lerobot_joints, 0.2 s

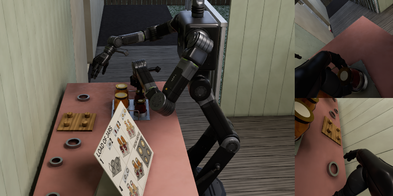R joints 44 51 -53 97 73 -43 -36, 524 -200 133, 34 1 -94, 43 89 17, 96, tips 15 -12 123, 23 105 124, 7 106 125, -10 41 66, -21 39 60. L joints 33 21 -63 116 50 -73 -14, 282 -57 86, 0 0 -100, -6 100 0, 45, tips 15 -17 124, 24 -76 125, 6 -77 125, -10 -40 67, -21 -39 60. Torso joints 392. Base. Camera 354 1930 1026, -5 -90 -44, -100 5 1
{"right_j1.pos": 44.3, "right_j2.pos": 51.2, "right_j3.pos": -53.3, "right_j4.pos": 97.3, "right_j5.pos": 73.4, "right_j6.pos": -42.7, "right_j7.pos": -36.4, "right_grip.pos": 100, "right_thumb_x.pos": 14.7, "right_thumb_y.pos": -11.9, "right_thumb_z.pos": 122.8, "right_index_x.pos": 23.3, "right_index_y.pos": 105.5, "right_index_z.pos": 123.9, "right_middle_x.pos": 6.5, "right_middle_y.pos": 106.0, "right_middle_z.pos": 125.3, "right_ring_x.pos": -10.2, "right_ring_y.pos": 40.6, "right_ring_z.pos": 66.4, "right_little_x.pos": -21.1, "right_little_y.pos": 38.9, "right_little_z.pos": 59.7, "left_j1.pos": 33.2, "left_j2.pos": 20.7, "left_j3.pos": -62.5, "left_j4.pos": 115.5, "left_j5.pos": 49.8, "left_j6.pos": -73.1, "left_j7.pos": -14.0, "left_grip.pos": 47, "left_thumb_x.pos": 14.8, "left_thumb_y.pos": -16.5, "left_thumb_z.pos": 124.1, "left_index_x.pos": 24.0, "left_index_y.pos": -76.2, "left_index_z.pos": 125.0, "left_middle_x.pos": 6.2, "left_middle_y.pos": -76.8, "left_middle_z.pos": 125.0, "left_ring_x.pos": -10.0, "left_ring_y.pos": -40.1, "left_ring_z.pos": 66.6, "left_little_x.pos": -20.8, "left_little_y.pos": -39.0, "left_little_z.pos": 59.6, "t1.pos": 391.8, "forward.pos": 0.0, "left.pos": 0.0, "turn_left.pos": 0.0}

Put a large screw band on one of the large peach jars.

{"right_j1.pos": 44.3, "right_j2.pos": 51.2, "right_j3.pos": -53.3, "right_j4.pos": 97.3, "right_j5.pos": 73.4, "right_j6.pos": -42.7, "right_j7.pos": -36.4, "right_grip.pos": 100, "right_thumb_x.pos": 14.7, "right_thumb_y.pos": -12.0, "right_thumb_z.pos": 122.8, "right_index_x.pos": 23.3, "right_index_y.pos": 105.6, "right_index_z.pos": 123.9, "right_middle_x.pos": 6.7, "right_middle_y.pos": 105.9, "right_middle_z.pos": 125.2, "right_ring_x.pos": -10.2, "right_ring_y.pos": 40.6, "right_ring_z.pos": 66.4, "right_little_x.pos": -21.3, "right_little_y.pos": 39.5, "right_little_z.pos": 58.9, "left_j1.pos": 33.2, "left_j2.pos": 20.6, "left_j3.pos": -62.5, "left_j4.pos": 115.6, "left_j5.pos": 49.7, "left_j6.pos": -73.2, "left_j7.pos": -13.9, "left_grip.pos": 32, "left_thumb_x.pos": 14.8, "left_thumb_y.pos": -19.4, "left_thumb_z.pos": 124.2, "left_index_x.pos": 23.8, "left_index_y.pos": -74.5, "left_index_z.pos": 124.6, "left_middle_x.pos": 6.2, "left_middle_y.pos": -75.8, "left_middle_z.pos": 125.0, "left_ring_x.pos": -10.0, "left_ring_y.pos": -40.1, "left_ring_z.pos": 63.6, "left_little_x.pos": -20.9, "left_little_y.pos": -39.1, "left_little_z.pos": 58.0, "t1.pos": 391.8, "forward.pos": 0.0, "left.pos": -0.1, "turn_left.pos": 0.0}
